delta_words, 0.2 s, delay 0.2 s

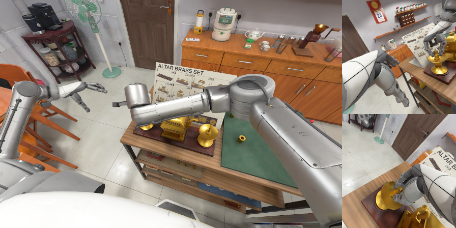R -135 521 438, 0 100 -2, -5 2 100, 14, tips 16 33 134, 26 63 135, 7 63 135, -11 46 60. L -371 476 473, 44 89 12, -55 38 -75, 104, tips 9 10 133, 25 -112 135, 6 -113 135, -11 -113 131. Base. Camera 653, 0 78 63, 100 0 0

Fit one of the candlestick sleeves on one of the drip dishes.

R down 1 tipaway 0 open 3t500499500i500502501m500501500r500499500 L right 0 B500500500
